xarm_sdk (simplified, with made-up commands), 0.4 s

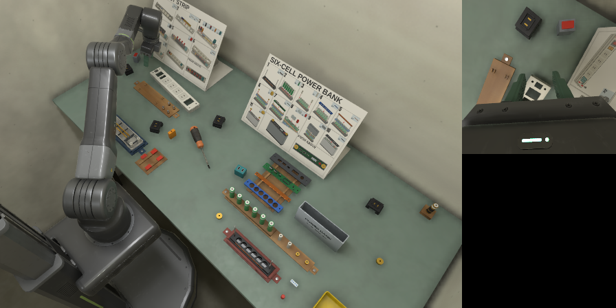R 630 504 900, -15 23 -96, 85 52 0, 48. Base. Camera 36 -582 1944, 39 38 -84, 70 -72 1
arm.set_servo_cartesian([630.1, 504.4, 899.8, -179.9, -15.9, 121.6])
arm.set_gripper_position(371)
base.move(0.0, 0.0, 0.0)

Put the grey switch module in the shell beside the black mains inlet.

arm.set_servo_cartesian([629.9, 506.6, 898.8, -179.8, -15.8, 121.6])
base.move(2.4, 68.2, 0.0)
